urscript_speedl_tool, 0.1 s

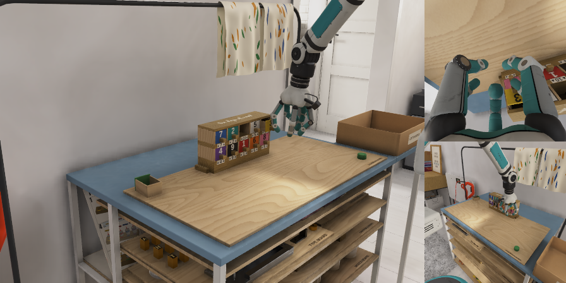R 263 371 1353, -10 99 11, -88 -14 46, 48, tips 0 -35 147, 32 -10 147, 24 33 147, 13 -17 93, -39 -13 146. Base. Camera 487, 0 30 96, 100 -1 0

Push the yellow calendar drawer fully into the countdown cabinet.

speedl(in_tool([-0.005, 0.022, 0.004, 0.00, 0.00, 0.00]), a=5)
rq_move(177)
set_thumb([0.000, 0.000, 0.000])
set_index([0.000, 0.000, 0.000])
set_middle([0.000, 0.000, 0.000])
set_ring([0.000, 0.000, 0.000])
set_little([0.000, 0.000, 0.000])
set_base([0.000, 0.000, 0.00])
